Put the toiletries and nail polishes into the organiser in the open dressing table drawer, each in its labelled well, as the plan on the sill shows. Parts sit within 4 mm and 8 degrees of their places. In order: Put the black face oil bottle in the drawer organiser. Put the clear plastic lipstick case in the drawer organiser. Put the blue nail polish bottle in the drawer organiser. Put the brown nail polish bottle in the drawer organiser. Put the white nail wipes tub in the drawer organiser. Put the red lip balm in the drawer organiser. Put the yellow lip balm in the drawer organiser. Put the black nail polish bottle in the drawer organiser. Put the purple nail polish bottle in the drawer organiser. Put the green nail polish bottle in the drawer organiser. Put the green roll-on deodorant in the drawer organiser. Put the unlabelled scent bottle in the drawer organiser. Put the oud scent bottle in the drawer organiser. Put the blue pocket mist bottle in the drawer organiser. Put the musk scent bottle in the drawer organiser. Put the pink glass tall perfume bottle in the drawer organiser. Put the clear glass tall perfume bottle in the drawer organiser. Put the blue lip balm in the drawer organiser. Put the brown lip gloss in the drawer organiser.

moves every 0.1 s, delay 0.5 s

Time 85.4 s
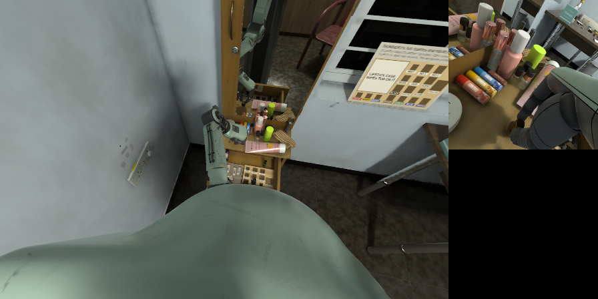C559 R513709388500599513600500498005t519538649i521571650m508552590r486549579e493657292

R500499499500499500500
R501497496500495500500m500500496r500501497
R502494492500489500500
R503492486500482500500m500500497r500501497
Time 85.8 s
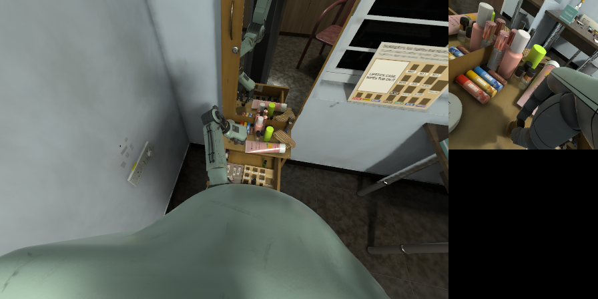C559 R513709388500599513600500498003t519539648i521570650m508553584r486549575e493657292

R504491481500476500500m500501497r500501497
R505494478501472500500
R505499477501470500500
R505504478500470500500
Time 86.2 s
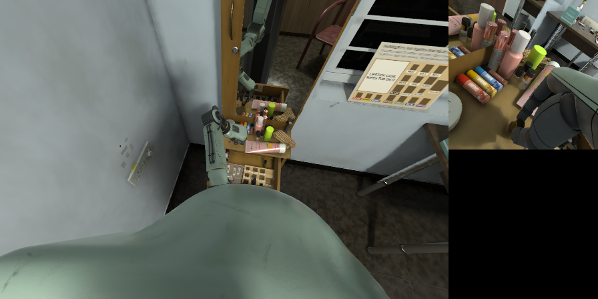C559 R513708387500599513600500502003t519539648i521570650m508553580r486550572e493657290

R505507479500470500500
R505509480500471500500
R504511481500472501500
R504512483500473501500
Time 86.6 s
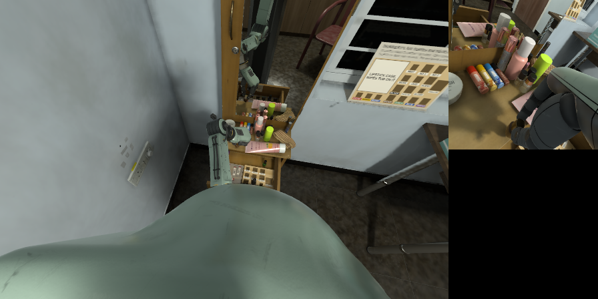C559 R514705380495599512593500536004t519539648i521570650m508554576r486551568e497664274

R505512484501474500500
R505512484501474500500
R504511484500475500500
R504511485500475500500
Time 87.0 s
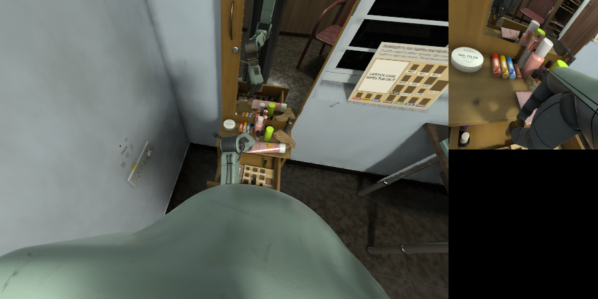C559 R516708370491599508568500573004t519539648i521570650m508554576r486551568e499668256

R505512485500474500500
R505513484499474500500
R505513484499473500500
R504513483500471501500
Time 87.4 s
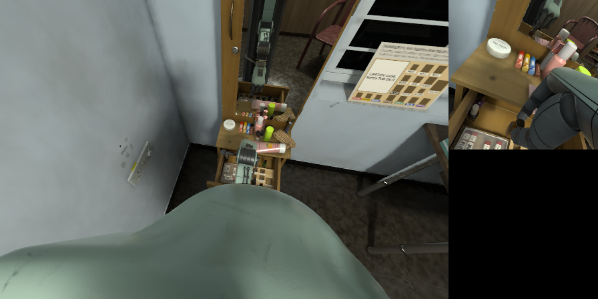C559 R518713363488599504533500594004t519539648i521570650m508554576r486551568e500668248

R504513482500470501500
R505514482499470500500
R505514482499470500500
R504513482499469500500
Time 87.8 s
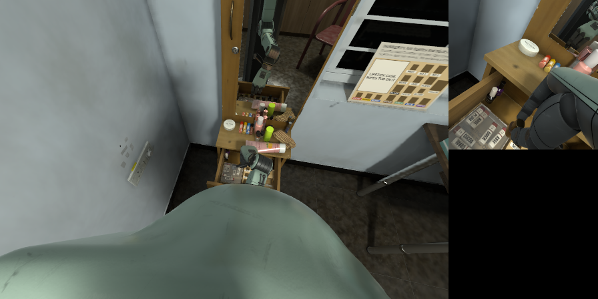C559 R520718356488599499495500600004t519539648i521570650m508554576r486551568e500668247

R504513482499469500500t502512497r500501500
R504514482499470500500
R504514482499470500500
R503514482499471500500
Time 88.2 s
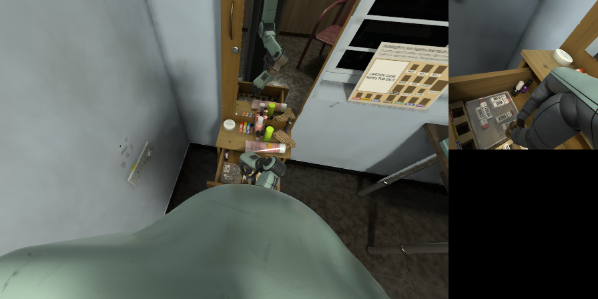C559 R521723349488599495457500590004t519539648i521570650m508554576r486551568e504668253

R503512484499475500500
R502509487498481499500
R501505493499489499500
hold
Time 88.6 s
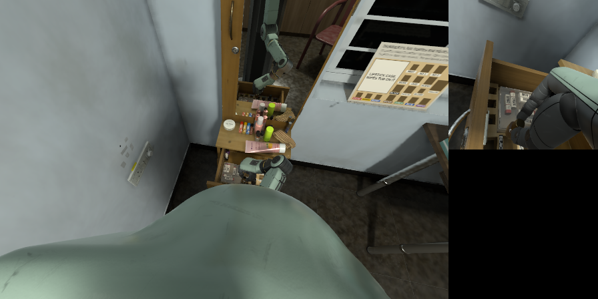C559 R524730340493599490418499557004t519539648i521570650m508554576r486552568e509666260

hold
R500499500499500500500
hold
hold
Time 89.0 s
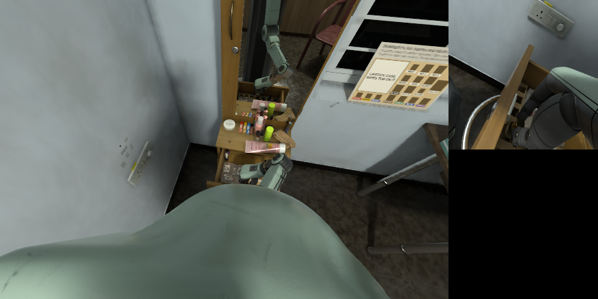C559 R525735333497599488403500523004t519539649i521570650m508554576r486552568e513665266

R500501501500501500500
R499502502501502501500
R499502501501502501500
R500502500
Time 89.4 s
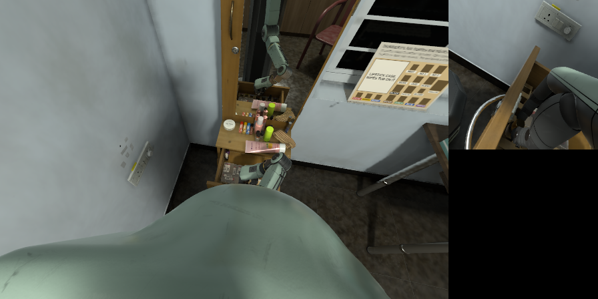C559 R525736332497599488402500519004t519539649i521570650m508554576r486552568e513665267

R500503500
R500504500
R500504500
R500503500
